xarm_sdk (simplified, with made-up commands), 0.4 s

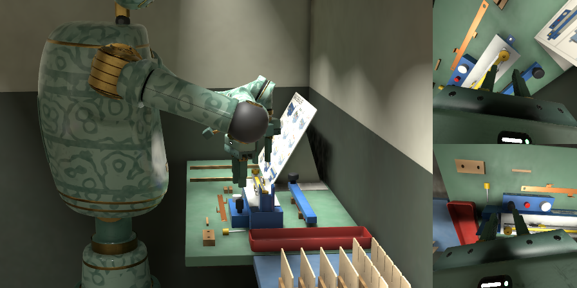R 342 -11 951, -1 0 -100, -28 96 0, 33. L 428 222 954, 0 0 -100, 90 44 0, 33. Base. Camera 209 -1718 1425, 4 98 -21, 100 -5 -1
right.set_servo_cartesian([342.5, -10.7, 951.2, 180.0, -0.5, -163.8])
right.set_gripper_position(255)
left.set_servo_cartesian([428.0, 222.4, 954.1, 179.8, -0.1, 115.9])
left.set_gripper_position(258)
base.move(0.0, 0.0, 0.0)

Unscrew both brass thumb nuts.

right.set_servo_cartesian([373.1, -5.0, 950.2, 180.1, -0.3, -213.3])
left.set_servo_cartesian([411.3, 239.9, 949.5, 179.8, -0.2, 95.1])
base.move(0.2, 0.1, 0.0)
